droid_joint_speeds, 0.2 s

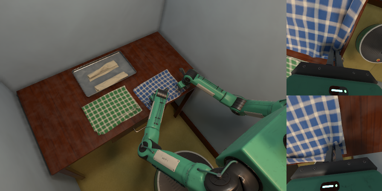R joints 24 16 -25 77 21 -87 21, 624 -232 820, 12 0 -99, -1 -100 0, 9. L joints 41 11 -64 71 36 -80 -32, 610 34 818, 12 -1 -99, -99 -12 -12, 5. Torso joints 811. Base. Camera 248 516 1996, 36 -34 -87, -57 -82 9

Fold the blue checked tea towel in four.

[0.00, 0.00, 0.00, -0.01, 0.00, 0.00, 0.00, 0.84, 0.00, 0.00, 0.00, 0.00, 0.00, -0.01, 0.00, 0.85, 0.000, 0.000, 0.000, 0.00]
